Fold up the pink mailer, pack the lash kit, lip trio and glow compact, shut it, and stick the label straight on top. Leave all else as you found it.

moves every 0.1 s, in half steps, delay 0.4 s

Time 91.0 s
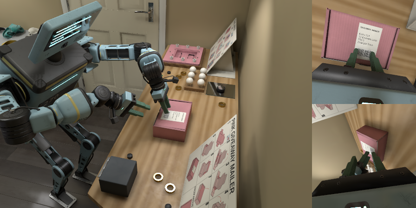C537 R486674467582552522444582514045e386637401 L511688491534594491475500403036e479650571

L509480589
L509482582e481492570
L505490549
L501496516
hold
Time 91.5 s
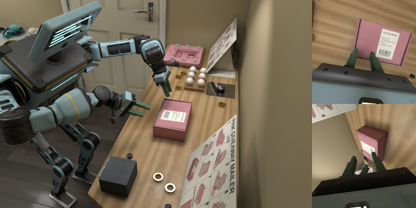C537 R486674467582552522444582514045e386637401 L514679514534594491475500403036e478648592

hold
hold
hold
hold
L502500501
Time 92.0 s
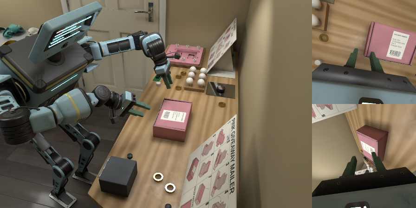C537 R486674467582552522444582514045e386637401 L515677525534594491475500403036e475647601

L502500501499500502500
hold
hold
hold
hold
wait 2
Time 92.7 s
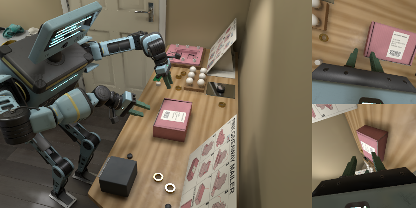C537 R486674467582552522444582514045e386637401 L516677525533594491475499403036e475647601

hold
hold
hold
hold
hold
